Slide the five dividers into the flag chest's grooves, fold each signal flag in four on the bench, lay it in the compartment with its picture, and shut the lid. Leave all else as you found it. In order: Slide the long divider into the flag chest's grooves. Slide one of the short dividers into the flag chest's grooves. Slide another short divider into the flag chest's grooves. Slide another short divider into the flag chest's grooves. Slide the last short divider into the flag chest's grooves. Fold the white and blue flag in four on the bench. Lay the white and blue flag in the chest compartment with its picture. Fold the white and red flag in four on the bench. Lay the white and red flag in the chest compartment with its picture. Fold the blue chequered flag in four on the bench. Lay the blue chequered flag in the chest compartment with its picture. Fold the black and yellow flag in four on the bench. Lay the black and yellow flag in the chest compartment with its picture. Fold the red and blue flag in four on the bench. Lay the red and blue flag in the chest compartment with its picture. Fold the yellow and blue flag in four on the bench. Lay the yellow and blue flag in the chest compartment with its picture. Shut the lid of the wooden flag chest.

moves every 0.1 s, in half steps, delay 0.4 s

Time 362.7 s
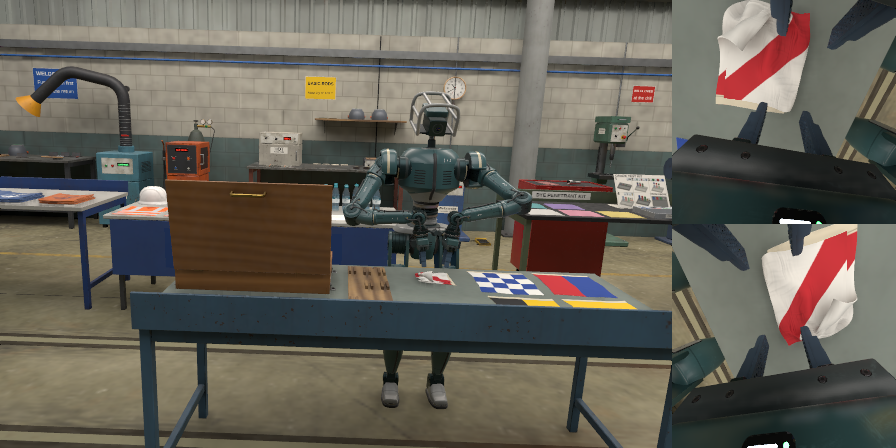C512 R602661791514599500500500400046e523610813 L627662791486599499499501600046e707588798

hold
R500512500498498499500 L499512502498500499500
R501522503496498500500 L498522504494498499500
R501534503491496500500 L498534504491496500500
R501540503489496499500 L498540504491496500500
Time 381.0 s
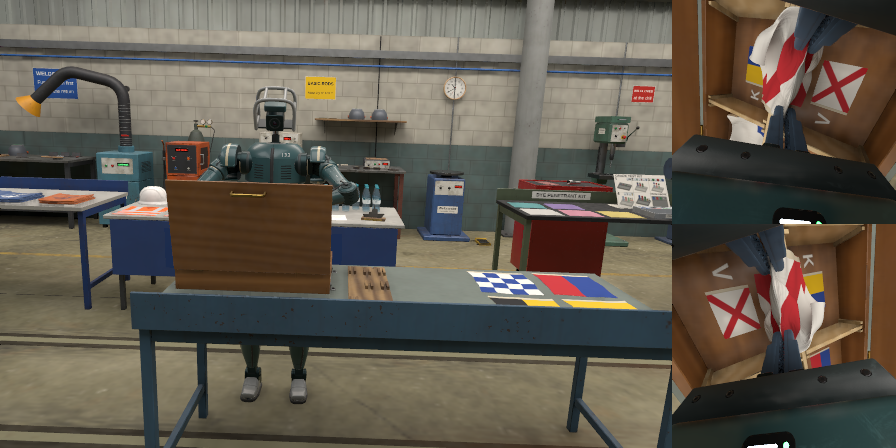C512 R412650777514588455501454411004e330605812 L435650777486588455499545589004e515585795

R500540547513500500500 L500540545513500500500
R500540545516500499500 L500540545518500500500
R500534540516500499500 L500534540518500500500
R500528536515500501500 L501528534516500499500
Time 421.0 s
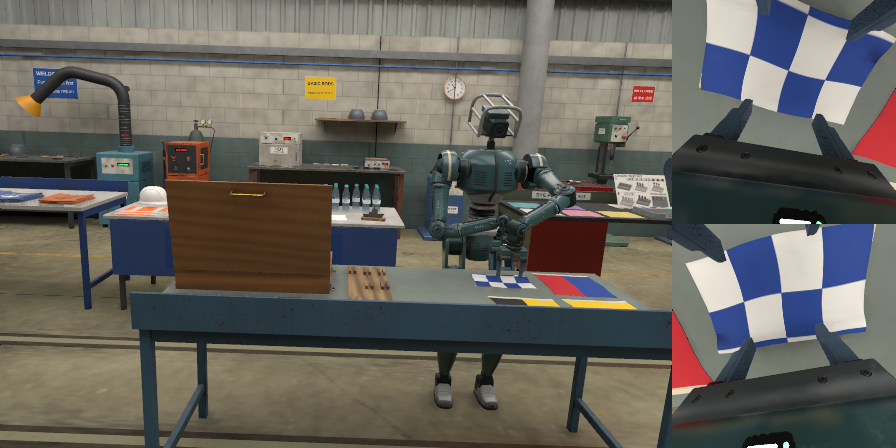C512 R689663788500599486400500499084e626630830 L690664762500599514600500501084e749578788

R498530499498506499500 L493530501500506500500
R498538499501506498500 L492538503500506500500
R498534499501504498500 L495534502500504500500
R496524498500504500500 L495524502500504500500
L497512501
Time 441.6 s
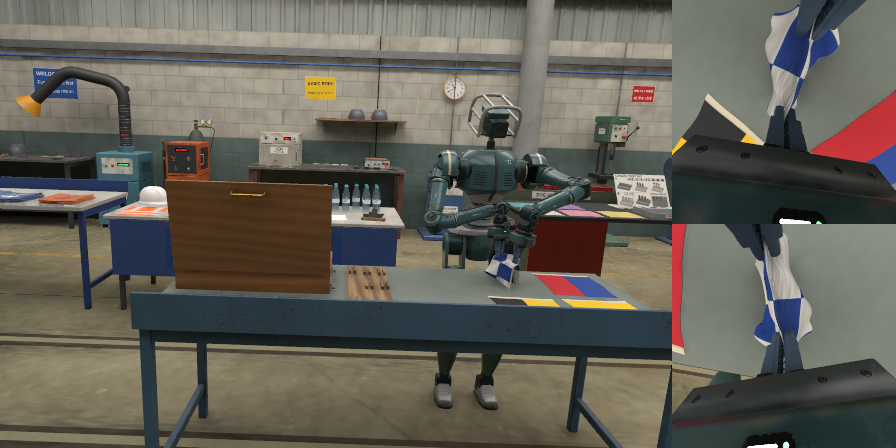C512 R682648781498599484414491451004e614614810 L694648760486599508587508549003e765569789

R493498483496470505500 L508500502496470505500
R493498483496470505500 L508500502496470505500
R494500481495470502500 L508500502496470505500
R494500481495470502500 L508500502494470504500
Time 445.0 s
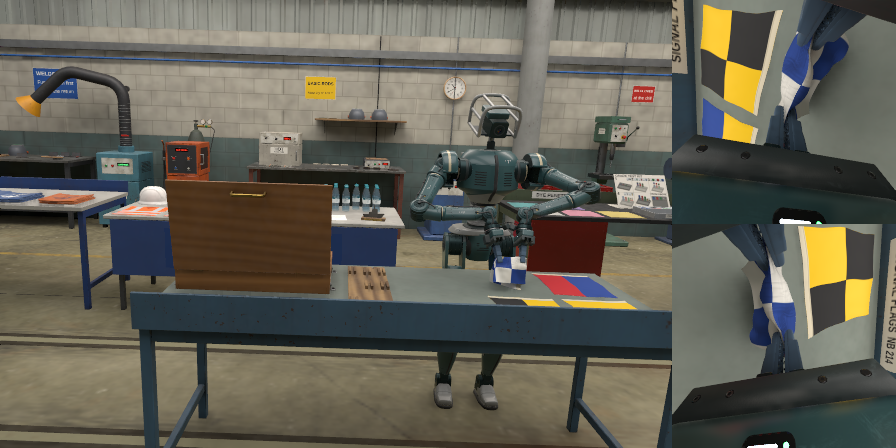C512 R677647759514582444501443417004e596603808 L701648759487581444499557582003e778576795

R501530538 L499530538491500500500
R500532545 L500534545
R500532545503500499500 L500534545502500501500
R500536547507500499500 L501536547506500501500e494522508
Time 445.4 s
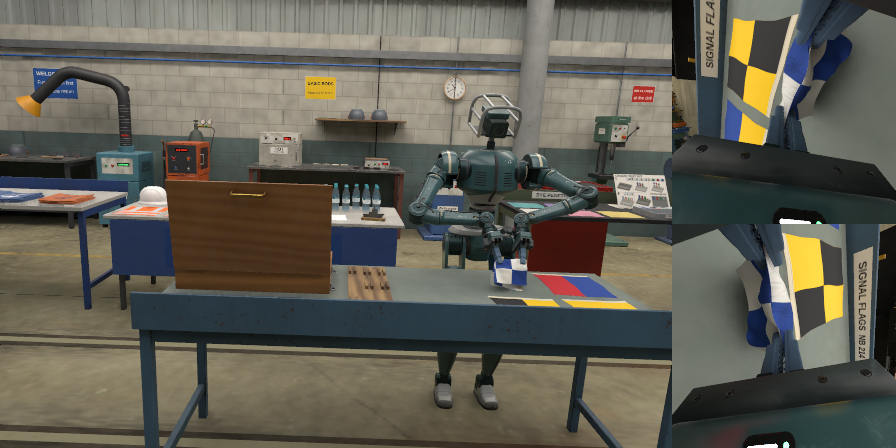C512 R677649759515570431500430429004e595606811 L701649759487570430499570571003e777581796

R500536547509500500500 L501534547509500500500
R501534547511500501500 L500534547512500499500
R501534547515500501500 L500536547516500499500
R501534547518500500500e498506508 L500536547518500500500
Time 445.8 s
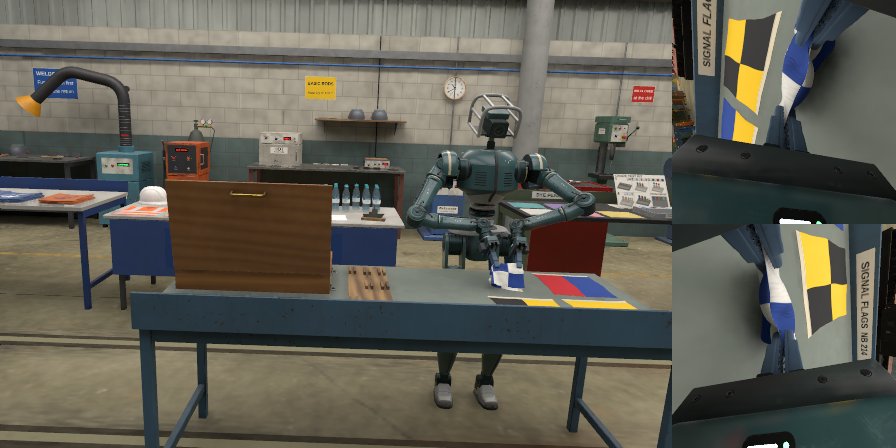C512 R677656768515568428500428431004e595611817 L701656768486568428499573568003e776588798

R501532543516500499500 L501532543516500499500
R501526534512500499500 L501526534512500499500
R500520527509498500500 L501520525509500500500
R500514518506498501500 L500514518506500501500
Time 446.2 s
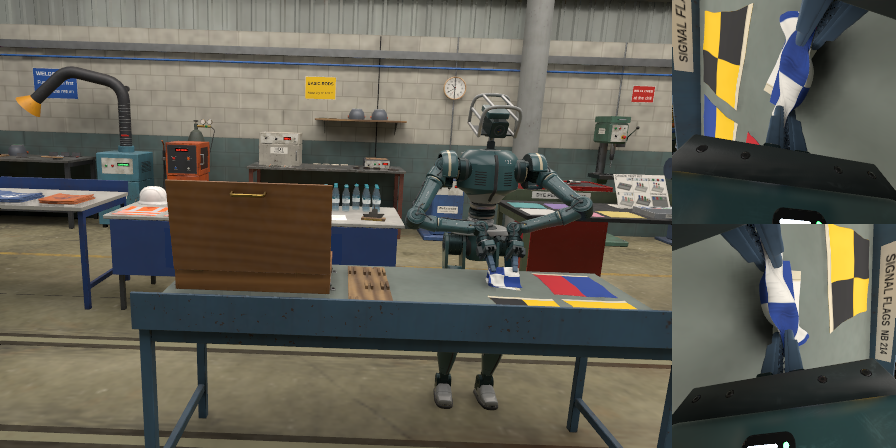C512 R677665779515575436500435424004e594614821 L701665780486575435499565576003e775594801

R500506509504500500500 L500508509504500500500
hold
hold
hold
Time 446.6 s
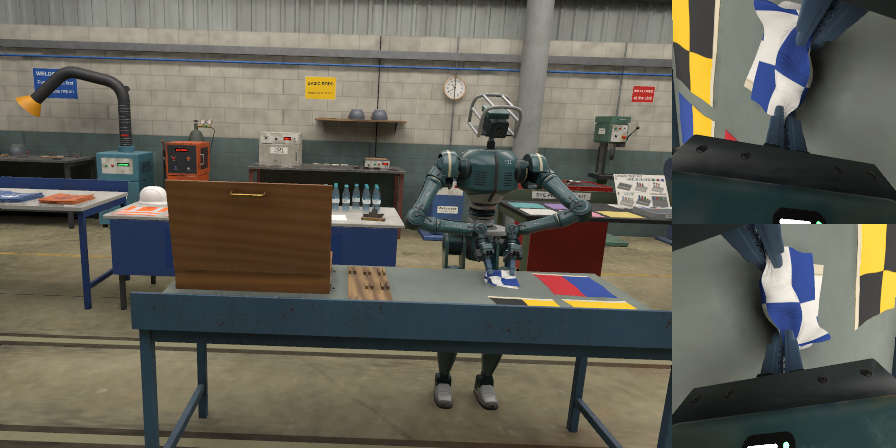C512 R677670786515580442501441419004e594615823 L701670786487580441499559581003e775596802

hold
R500500500500500500518 L500500500500500500519
hold
hold
hold
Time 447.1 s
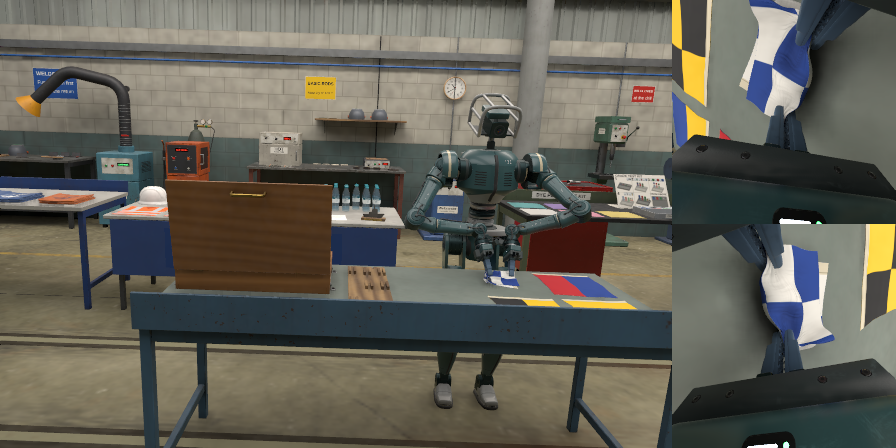C512 R677670787515581444501443418004e594615823 L701671787487581443499558582003e775596802

hold
hold
R499494506504500502524 L501494507504500500524
R498488513508500502500 L501488512509500500500
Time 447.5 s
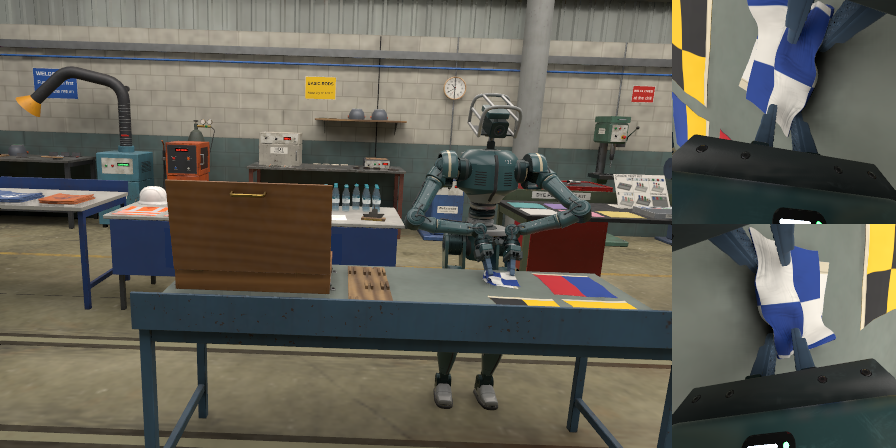C512 R677670787515581444501443418022e594615823 L701671787487581443499558582022e775596802

R498482517512500499500 L503480517512502499500e506480492
R497478521515500501500 L503478521516502499500e509476491
R498480519521500502500 L502480519522500500500e511476492
R500484513526500502500 L503484512527500500500e511472492
R499490506527500500500 L501488507527500500500e509472491
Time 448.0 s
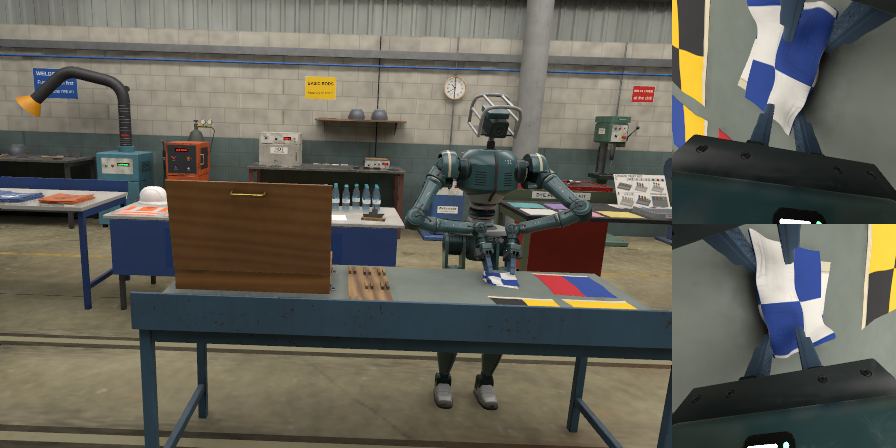C512 R677669789515583446501445416037e594615822 L701670789487583445499555584032e775595802

R501492503527500500500 L501490503527500500500e506472492
R499492502527500500500 L501494503527500500500
R500492500527500500500 L500494500527500500500
R499494502527500500500 L500494500527500500500
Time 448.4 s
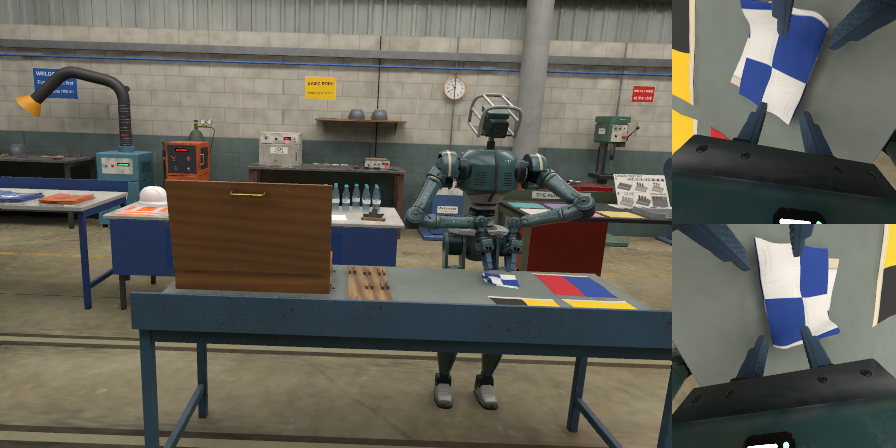C512 R676665792514591461501461408046e594612819 L701665793486591461500539592046e778588799

R500494500527500500500 L500492500527500500500
R500494500524500501500 L500494500523502498500
R500496500520500501500 L500496500519502498500
R500496500514500498500 L497496501513500500500
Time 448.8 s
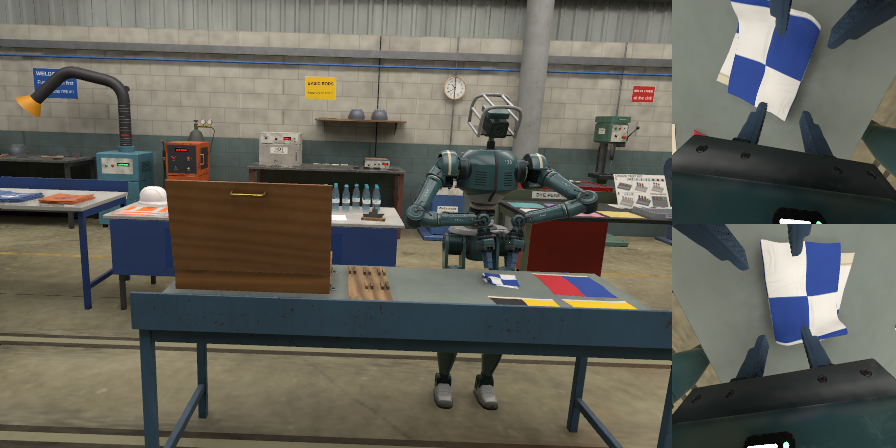C512 R676663793514597480501480402046e595610816 L701663793486597480499520598046e779583798

R500496500510500498500 L498496499511500501500
hold
R500500500502500501500
hold
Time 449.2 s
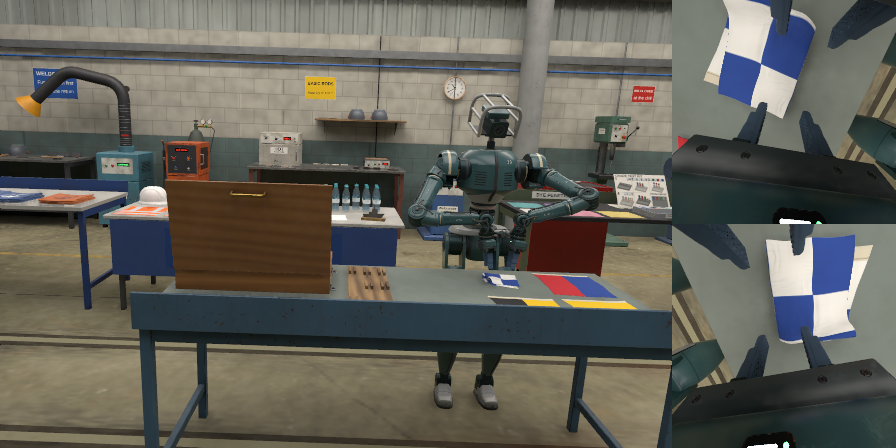C512 R676662793513599495501495400046e596609814 L701662793486599495500505600046e779581797

hold
hold
R502510501498504499512 L501510498498504499511
R503522504496510500500 L501522494496510500500
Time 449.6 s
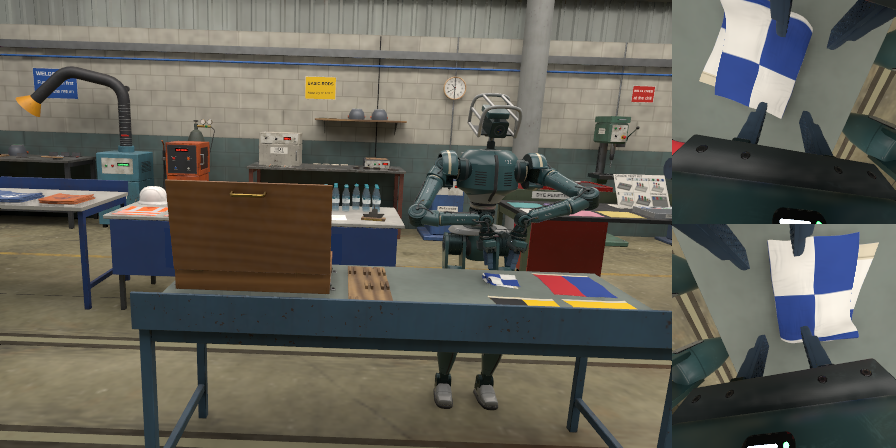C512 R676661793514599500501500400046e596609813 L701662793486599500500500600046e779581797

R503534504493518501500 L501534489493516501500
R504540502491520500500 L500540487491518500500
R505536503493518501500 L500536487493516501500
R504526502496514500500 L501528489496512500500
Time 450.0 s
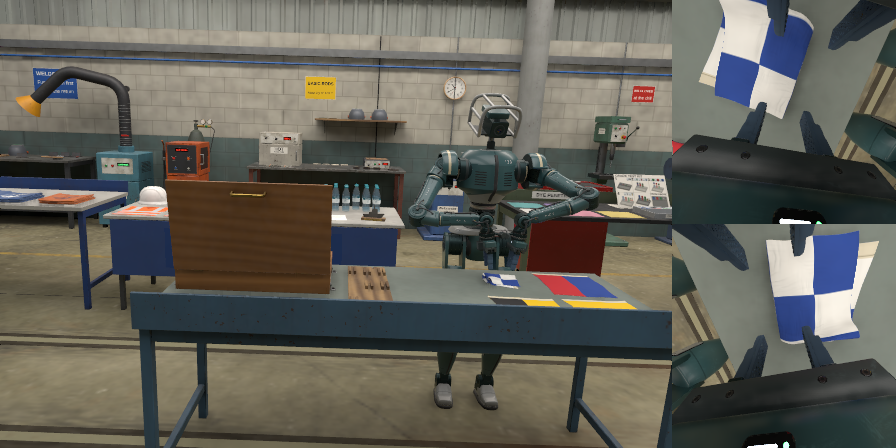C512 R676663793514599499499499400054e596609814 L701663793486599499502501600052e779581797

R502512501 L500514496497506501500
hold
R500502500499500502500
hold
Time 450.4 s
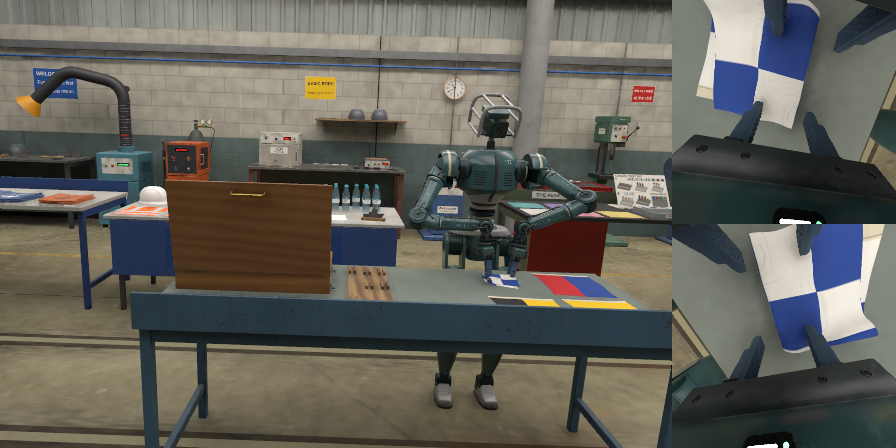C512 R677671793513599491484494401058e598614818 L701672790485599496515506599057e777585797

R500500500
hold
R500502500 L500502500
hold
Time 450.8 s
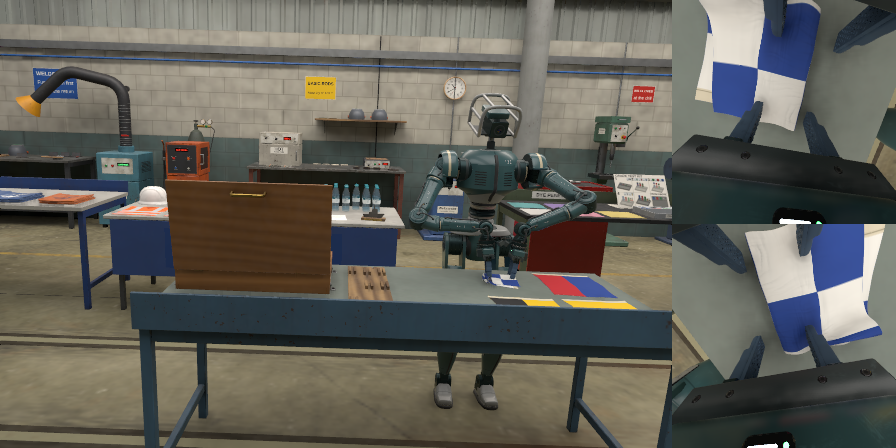C512 R677672794512599491484493402058e598614818 L701672790485599495516507598057e777585797

R500504500 L500504500
L498504499
L498504499
R500502500 L500504500
R500504500 L500504500
